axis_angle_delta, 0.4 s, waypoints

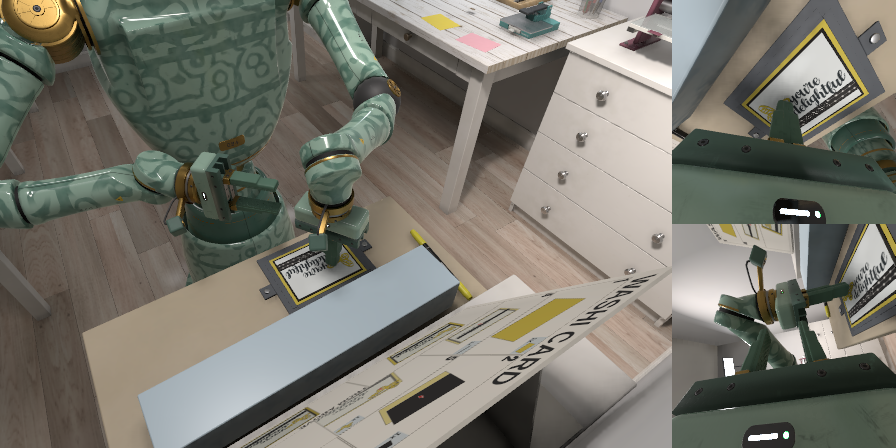R 455 -38 138, 71 70 0, 0 0 -100, 40. L 538 26 27, 1 0 -100, -84 -54 -1, 0. Base. Camera 945 -219 616, -58 36 -73, 53 85 0

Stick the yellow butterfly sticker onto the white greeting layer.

right position: 0.0 0.0 0.0; rotation: -0.30 0.87 -0.39 0.2
left position: 0.1 -0.1 -0.7; rotation: -0.38 -0.91 0.16 0.3
base: 0.0 0.0 0.0
